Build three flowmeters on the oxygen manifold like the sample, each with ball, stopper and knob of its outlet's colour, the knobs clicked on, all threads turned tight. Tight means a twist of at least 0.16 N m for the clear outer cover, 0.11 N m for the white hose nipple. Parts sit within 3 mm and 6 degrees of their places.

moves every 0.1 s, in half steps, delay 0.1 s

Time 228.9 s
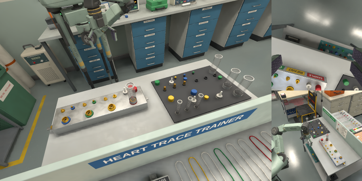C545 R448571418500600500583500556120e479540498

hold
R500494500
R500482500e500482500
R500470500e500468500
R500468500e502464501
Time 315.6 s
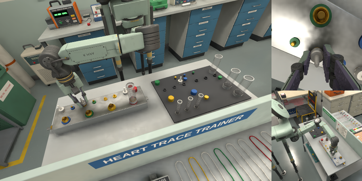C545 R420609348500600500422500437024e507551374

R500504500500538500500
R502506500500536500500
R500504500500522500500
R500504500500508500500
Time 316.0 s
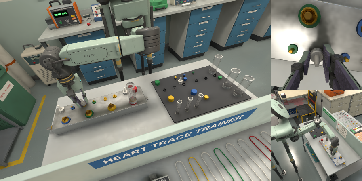C545 R420610348500600500408500461024e507553374

hold
hold
R500504500500542500500
R500504500500586500500
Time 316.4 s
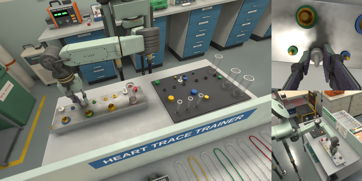C545 R420610348500600500407500464024e507553373

R500504500500606500500e503526494
R500504500500606500500
R500504500500608500500
R500504500500610500500
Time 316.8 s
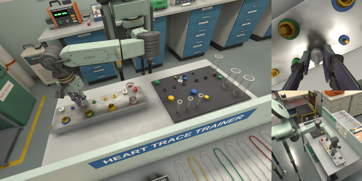C545 R420610348500600500405500530024e507557372

R500502500500608500500
R500502502500610500500
R500502502500610500500
R500502502500608500500e499522496
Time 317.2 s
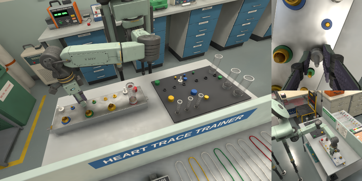C545 R421610348500600500455501589024e507560372

R500502502500606500500
R500502502502608500500
R500502502500606500500
R500502502500608500500e500498500
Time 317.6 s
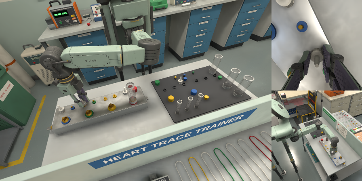C545 R420610348500600500531500595024e507564371

R500502502500608498500e500486502
R500502502500608500500
R500502502500608500500
R500502502500610500500
